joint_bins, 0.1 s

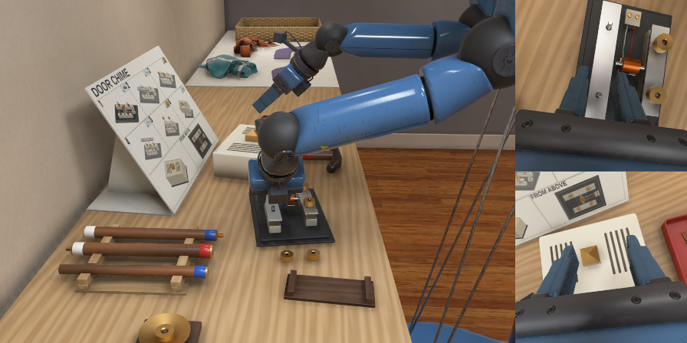R joints 3 -8 100 -16 -49 -157, 532 -288 154, 66 -25 -71, -35 -94 0, 62. L joints -6 17 56 38 -70 88, 523 41 57, 5 -59 -81, -100 -9 0, 33. Torso joints 840. Base. Camera 545 879 509, 1 -91 -42, -100 0 -1

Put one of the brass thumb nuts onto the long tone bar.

128 128 128 128 128 128 169 129 122 147 119 118 145 90 128 128 128 128
